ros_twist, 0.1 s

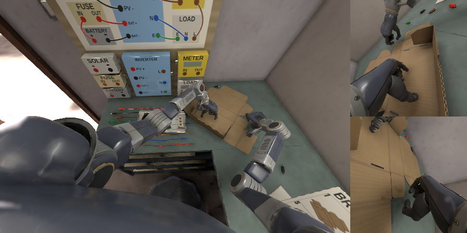R 638 -291 19, 32 -22 -92, 81 56 15, 10, tips 17 29 106, 18 64 108, 6 44 74, -10 40 66, -21 39 60. L 589 -31 17, -6 0 -100, -17 99 0, 49, tips 15 -5 125, 15 -93 126, 7 -44 73, -10 -41 64, -21 -40 58. Base. Head 20 55. Camera 98 23 665, 53 20 -82, 35 -94 0

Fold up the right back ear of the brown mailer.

right_twist: {linear: {x: 0.000, y: 0.000, z: 0.000}, angular: {x: 0.00, y: 0.00, z: 0.00}}
right_gripper: {position: 0.010}
right_thumb: {thumb_x: 0.000, thumb_y: 0.000, thumb_z: 0.000}
right_index: {index_x: 0.000, index_y: 0.000, index_z: 0.000}
right_middle: {middle_x: 0.000, middle_y: 0.000, middle_z: 0.000}
right_ring: {ring_x: 0.000, ring_y: 0.000, ring_z: 0.000}
right_little: {little_x: 0.000, little_y: 0.000, little_z: 0.000}
left_twist: {linear: {x: 0.000, y: 0.000, z: 0.000}, angular: {x: 0.00, y: 0.00, z: 0.00}}
left_gripper: {position: 0.055}
left_thumb: {thumb_x: 0.000, thumb_y: 0.000, thumb_z: 0.000}
left_index: {index_x: 0.000, index_y: 0.000, index_z: 0.000}
left_middle: {middle_x: 0.000, middle_y: 0.000, middle_z: 0.000}
left_ring: {ring_x: 0.000, ring_y: 0.000, ring_z: 0.000}
left_little: {little_x: 0.000, little_y: 0.000, little_z: 0.000}
cmd_vel: {linear: {x: 0.000, y: 0.000}, angular: {z: 0.00}}
head: {pan: 0.00, tilt: 0.00}
